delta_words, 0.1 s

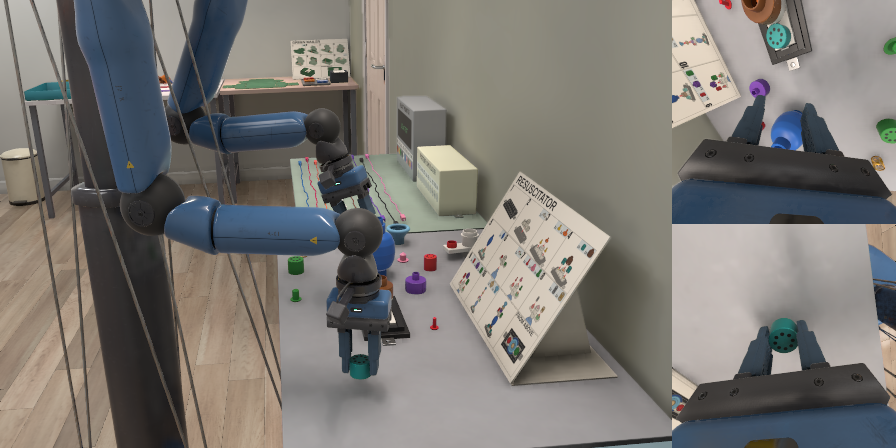R 23 571 957, 0 100 0, -98 0 20, 34. L 38 476 1343, 33 94 -11, -85 34 41, 48. Base. Camera 623, -1 33 94, 100 3 0

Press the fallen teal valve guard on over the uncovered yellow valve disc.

R left 16 up 22 near 13 cw 7 close 10 L right 0 B500500500
